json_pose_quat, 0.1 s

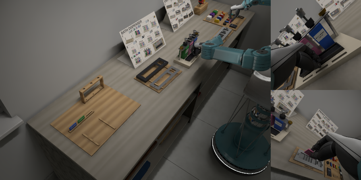R 621 -172 263, 3 1 -100, 98 20 3, 0, tips 15 38 125, 25 53 126, 6 55 125. L 609 148 47, 14 8 -99, -86 -48 -16, 0, tips 14 -38 124, 24 -52 126, 6 -54 125. Base. Camera -433 1290 1139, 61 -35 -72, -49 -87 1
{"right": {"position": [0.621, -0.172, 0.263], "rotation": [0.008, 0.633, 0.774, 0.011], "gripper": 0.000, "thumb": [0.015, 0.038, 0.125], "index": [0.025, 0.053, 0.126], "middle": [0.006, 0.055, 0.125]}, "left": {"position": [0.609, 0.148, 0.047], "rotation": [0.071, -0.859, 0.505, -0.039], "gripper": 0.000, "thumb": [0.014, -0.038, 0.124], "index": [0.024, -0.052, 0.126], "middle": [0.006, -0.054, 0.125]}, "base": [0.000, 0.000, 0.000]}

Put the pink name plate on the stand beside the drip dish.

{"right": {"thumb": [0.017, 0.045, 0.123], "index": [0.023, 0.049, 0.125], "middle": [0.006, 0.052, 0.124]}, "left": {"position": [0.605, 0.146, 0.056], "rotation": [0.049, -0.861, 0.505, -0.039], "thumb": [0.016, -0.052, 0.119], "index": [0.023, -0.045, 0.123], "middle": [0.006, -0.049, 0.122]}}
